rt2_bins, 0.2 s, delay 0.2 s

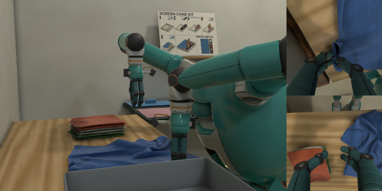R 370 -138 152, 0 0 -100, 0 100 0, 30, tips 0 -24 146, 12 24 147, -12 23 147. L 358 273 42, 1 0 -100, -46 -89 -1, 0, tips 0 5 147, 12 -7 147, -12 -7 147. Base. Camera 711 1057 357, -30 -94 -14, -95 30 0

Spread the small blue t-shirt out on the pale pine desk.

0 128 134 123 128 128 145 194 128 128 128 128 128 128 128 128 128 128 128 128 128 128 128 255 128 128 128 128 128 128 128 128 128 128 128 128
